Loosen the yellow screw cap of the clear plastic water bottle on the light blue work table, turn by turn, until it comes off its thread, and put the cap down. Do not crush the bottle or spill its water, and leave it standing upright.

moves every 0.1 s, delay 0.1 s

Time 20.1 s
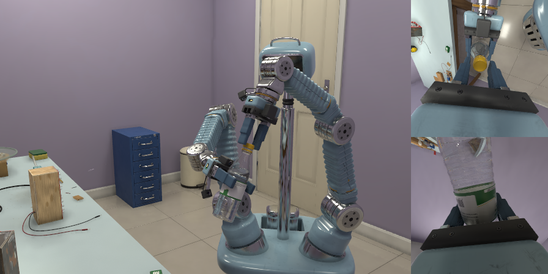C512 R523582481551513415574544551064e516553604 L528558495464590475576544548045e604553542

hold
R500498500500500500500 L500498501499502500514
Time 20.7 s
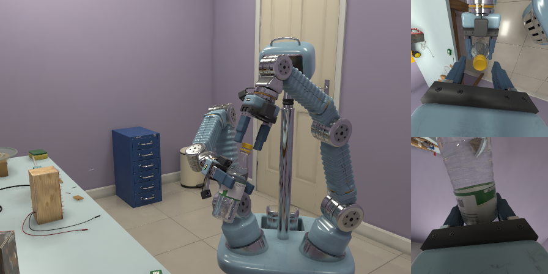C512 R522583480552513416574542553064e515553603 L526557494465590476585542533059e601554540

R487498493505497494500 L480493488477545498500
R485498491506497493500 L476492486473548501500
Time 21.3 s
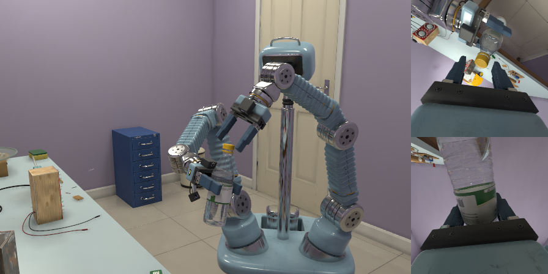C512 R513583474560515422575523562064e506552593 L511554485437573474564530429059e604555535

R483498489507496491500 L471494483469539520500e520504479
R483498490506496492500 L472495483473533522500
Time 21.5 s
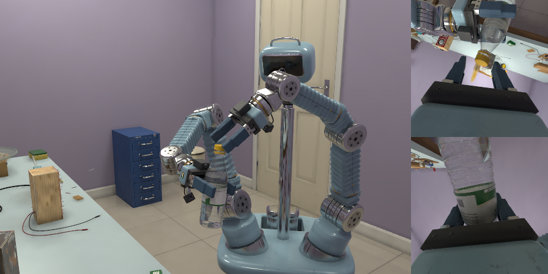C512 R509583472564516425574515566064e502552589 L505553481422560481536517408059e609555531

R485497491505496493500 L475496485481525523500
R488497493504497494500 L479497487490517521493
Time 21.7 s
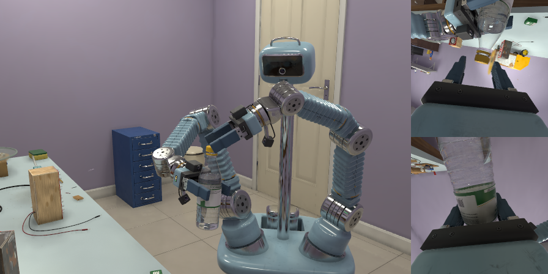C512 R505583470567515427573508568064e498553585 L499553478412546490514504401059e611557527

R492497495503498495500 L485498491496510516500
R495497497502499497500 L491499495500506511496
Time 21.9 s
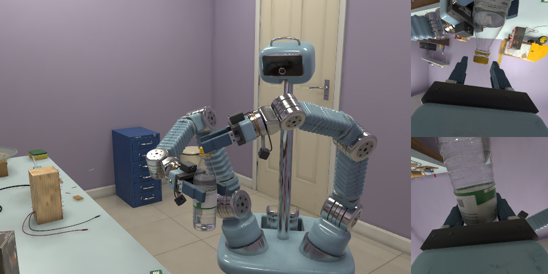C512 R503583468569515429572503570064e494554581 L495553475406533497503500400052e612560520

L496498498501503507500
hold
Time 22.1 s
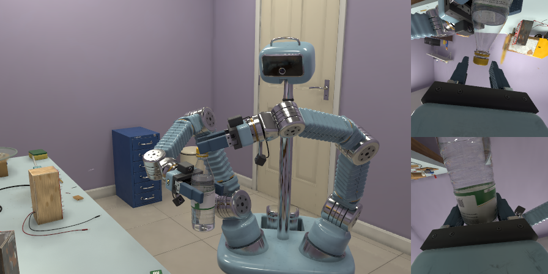C512 R502582467570514430571500570064e493554580 L493553474404527500500500400048e613562517

L501498501
hold
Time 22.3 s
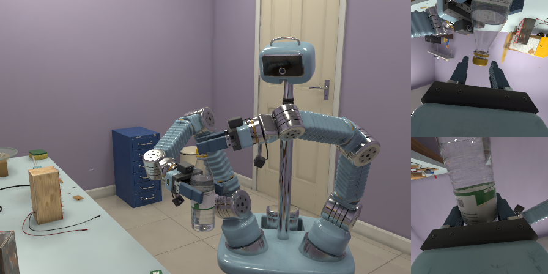C512 R502582467569514430571500570064e493554580 L493553474403526501499500400048e613562516

hold
hold
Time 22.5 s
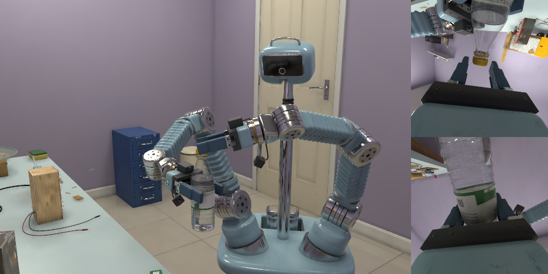C512 R502582467569514429571500570064e493554580 L493553474403526501499500400048e613562516

L501499502500500500493
hold
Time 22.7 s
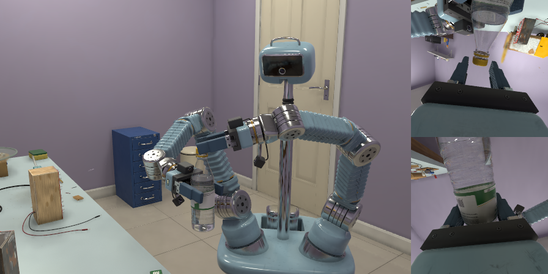C512 R502582467569514429571500570064e493554580 L493553474403526501499500400048e613562516

L501499502500500500493
L501498501500500500493
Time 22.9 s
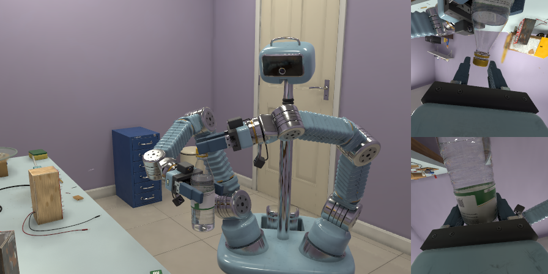C512 R502582467569514429571500570064e493554580 L493553474403526501499500400037e613562516

L501498501500500500493
L501498501500500500493
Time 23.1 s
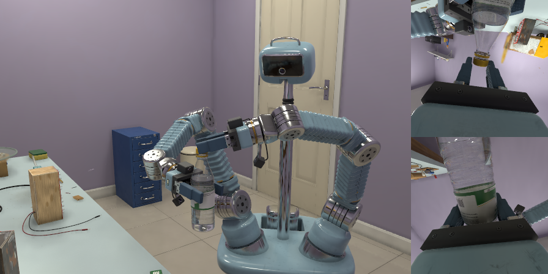C512 R502582467569514429571500570064e493554580 L493553474403526501499500400031e613562516

L501498501500500500493
hold
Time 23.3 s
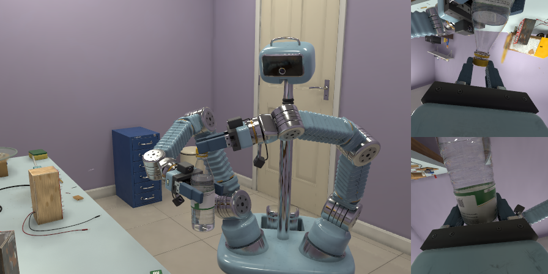C512 R502582467569514429571500570064e493554580 L493553474403526501499500400031e613562516

L501498501500500500493
L501498501500500500504
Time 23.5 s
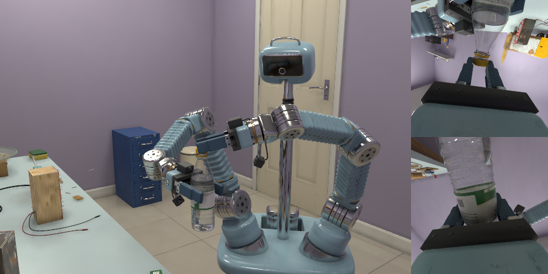C512 R502582467569514429571500570064e493554580 L493553474403526501499500400030e613562516

R501498500500503500500 L501498501500498500500
R500498499500506500500 L502498501500495500500
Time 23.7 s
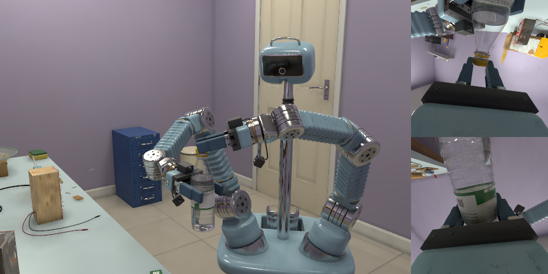C512 R502582467569514429571500570064e493554580 L493553474403526501499500400030e613562516

R499498499500509500500 L502498501500493500500
R498498499501511501500 L501498501500491501500
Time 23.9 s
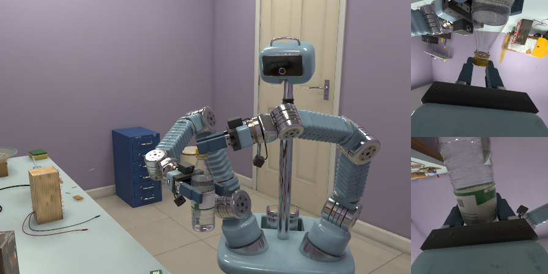C512 R502582467566513426575500567064e494554581 L493553474404526497504500400030e613561517

R497498498501512500500 L501498500500490500500
R498498499501512500500 L502497500500490500500
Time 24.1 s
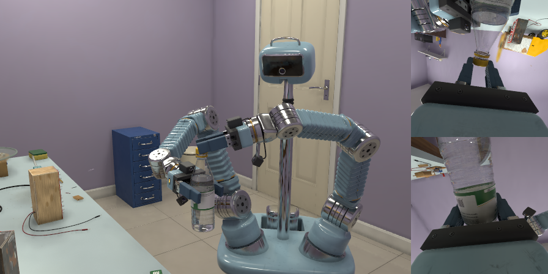C512 R501583467560514421580500561064e496553583 L493553474404526491510500400030e614560519

R498498498501513500500 L502498500500490500500
R498498499501513501500 L502498500500490500500
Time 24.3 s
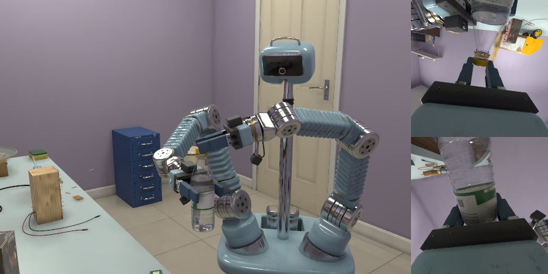C512 R500583466551514415586500552064e500552587 L493553473405526482518500402030e615558524

R497497499501513500500 L502499501500490500500
R497497499501513500500 L501498501500490500500
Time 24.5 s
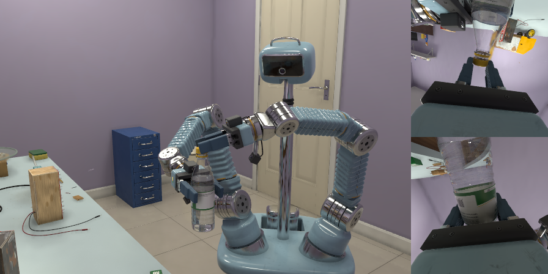C512 R500583466545514412589500546064e501552588 L493553473406526478523500403030e615557525

R497498499501513500500 L501498500500489500500
R498498499501512500500 L502498501500489500500
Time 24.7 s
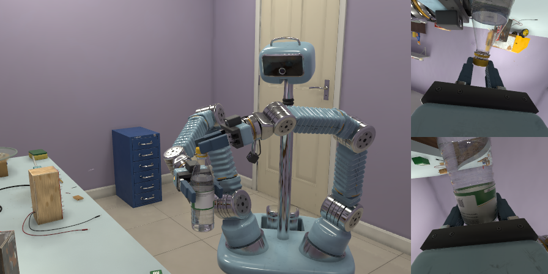C512 R499582465537514408593500537064e503552591 L493553473408526471530500405030e615556529

R498498499501512500500e513499507 L502499501500490500500
R498498500501512500500 L502499501500491500500
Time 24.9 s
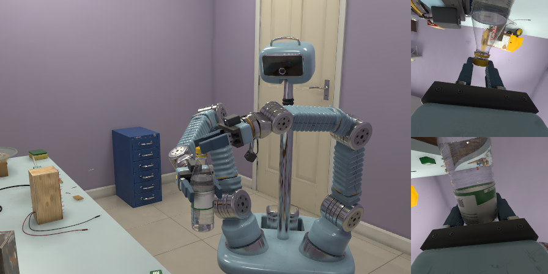C512 R498582465529514405595500530064e505552593 L493553473410526464537500407030e614554532

R498498500501510500500 L501499501500493500500
R499498500501507500500 L501498501500494500500
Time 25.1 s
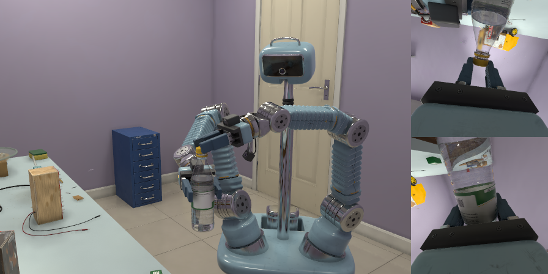C512 R497582465520514403598500520064e509552595 L493553473413525458543500410030e612553537

R500498500501504500500 L501496501
L502494501
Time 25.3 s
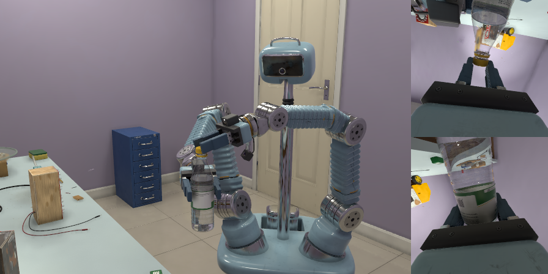C512 R497582465517514403598500518064e509552595 L493553473414526456546500411030e612553538

L502493501
L501493501
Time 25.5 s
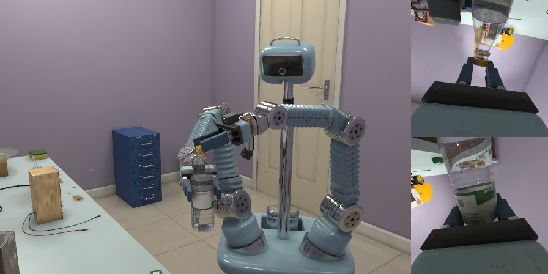C512 R497582465517514402599500517064e510552596 L493551473414526455546500411030e611553539

hold
hold
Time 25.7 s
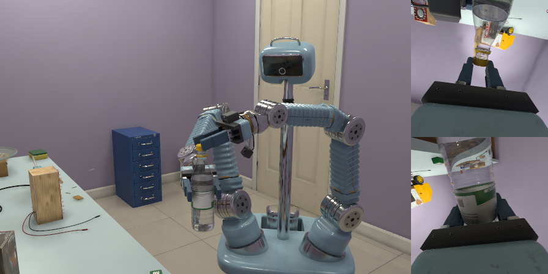C512 R497582465517515403599500517064e510552596 L493551473414526456546500411030e611553539

L502498501
hold
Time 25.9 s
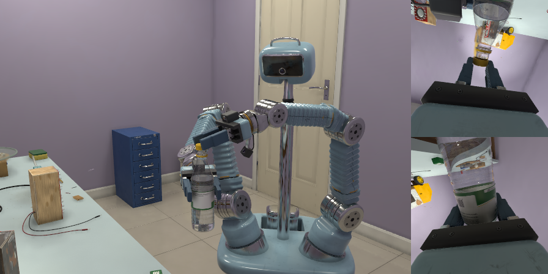C512 R497582465517515403599500517064e510552596 L493551473414526456546500411030e611553539

R501498501499500500500
L501498501
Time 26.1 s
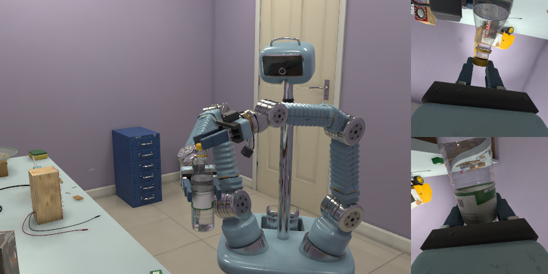C512 R497582465517514402599500517064e510552596 L493550473414526456546500411030e611553539

hold
hold
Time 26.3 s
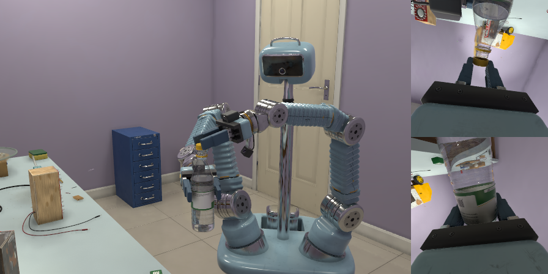C512 R497583465517514402599500517064e510552596 L493550473414526456546500411030e611553539

hold
L502489499
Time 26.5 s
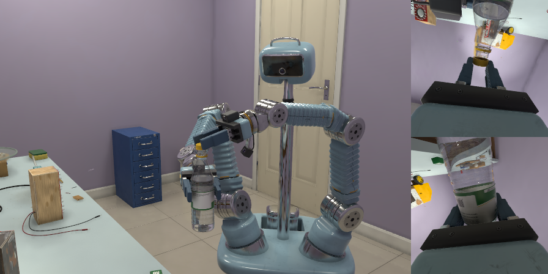C512 R497583465517514402599500517064e510552596 L493550473414526456546500411030e611553539

R499497500 L503482495
R488497496500502501500 L505486483500499500500
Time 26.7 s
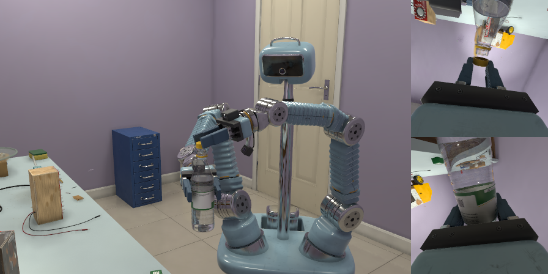C512 R497583465517514402599500517064e510552596 L493548472414526456546500411030e611553539

R474498492500504501500 L505499471
R460498487500506500500 L496514468500499500500
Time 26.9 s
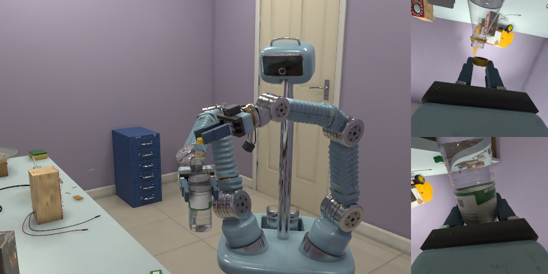C512 R494582464515514402599500515064e509552595 L494546468415526455547500412030e609553537

R450498483500508500500 L485524472500498500500
R444498482500509500500 L476530480
